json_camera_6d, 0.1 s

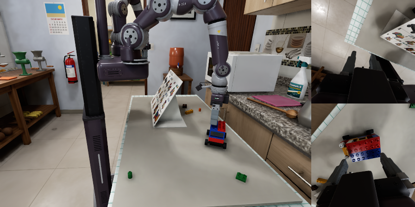R 274 65 768, -1 94 34, -39 31 -87, 94. L -87 -353 1320, -1 94 34, 33 33 -89, 40. Base. Camera 1262, 1 -94 -34
{"right": {"position": [0.274, 0.065, 0.768], "rotation": [0.920, 0.140, -0.367, -0.392, 0.312, -0.865], "gripper": 0.094}, "left": {"position": [-0.087, -0.353, 1.320], "rotation": [0.945, -0.106, 0.311, 0.328, 0.326, -0.886], "gripper": 0.040}, "base": [0.000, 0.000, 0.000]}

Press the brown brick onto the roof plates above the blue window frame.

{"right": {"position": [0.276, 0.045, 0.811], "rotation": [0.856, 0.183, -0.483, -0.517, 0.289, -0.806], "gripper": 0.054}, "left": {"position": [-0.088, -0.353, 1.321], "rotation": [0.945, -0.108, 0.310, 0.328, 0.325, -0.887], "gripper": 0.040}, "base": [0.000, 0.000, 0.000]}
